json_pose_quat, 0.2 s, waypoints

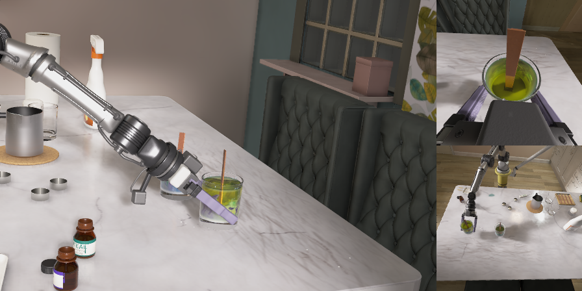R 743 37 58, 76 20 -61, 26 -97 0, 77. Camera 665 -1114 514, 5 96 -28, 100 -2 9
{"arm": {"position": [0.743, 0.037, 0.058], "rotation": [0.055, -0.890, -0.117, -0.436], "gripper": 0.077}}

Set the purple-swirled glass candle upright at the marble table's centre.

{"arm": {"position": [0.704, 0.054, 0.060], "rotation": [0.069, -0.886, -0.145, -0.434], "gripper": 0.066}}
